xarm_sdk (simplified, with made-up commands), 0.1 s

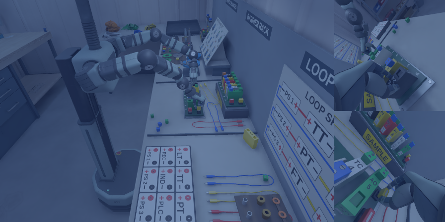R 620 -54 64, 0 -1 -100, 100 0 0, 11, tips 13 21 105, 13 52 105, 6 38 52, -8 35 48. L 592 200 82, 1 1 -100, 1 100 1, 8, tips 13 -24 104, 13 -52 105, 6 -37 52, -8 -36 47. Base. Camera 508 -1075 796, -7 80 -59, 100 4 -7
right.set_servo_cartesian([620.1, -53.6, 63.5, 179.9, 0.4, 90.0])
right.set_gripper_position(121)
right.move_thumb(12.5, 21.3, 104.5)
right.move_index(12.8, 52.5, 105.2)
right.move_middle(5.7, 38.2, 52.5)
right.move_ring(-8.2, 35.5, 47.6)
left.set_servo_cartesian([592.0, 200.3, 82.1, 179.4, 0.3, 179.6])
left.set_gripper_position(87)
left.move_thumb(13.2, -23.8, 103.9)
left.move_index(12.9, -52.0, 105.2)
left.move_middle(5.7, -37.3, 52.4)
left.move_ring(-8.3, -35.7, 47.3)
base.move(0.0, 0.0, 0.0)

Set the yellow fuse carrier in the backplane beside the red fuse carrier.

right.set_servo_cartesian([621.4, -52.7, 57.7, 180.0, 0.4, 89.2])
right.set_gripper_position(0)
right.move_thumb(13.5, 35.4, 100.9)
right.move_index(14.8, 38.8, 100.9)
right.move_middle(5.7, 37.7, 53.1)
right.move_ring(-8.2, 35.5, 47.5)
left.set_servo_cartesian([592.3, 200.9, 81.7, 179.3, 0.3, 179.6])
left.set_gripper_position(0)
left.move_thumb(17.6, -58.6, 86.2)
left.move_index(20.9, -16.7, 84.1)
left.move_middle(5.7, -37.4, 52.3)
left.move_ring(-8.3, -35.7, 47.2)
base.move(-0.1, 0.0, 0.0)
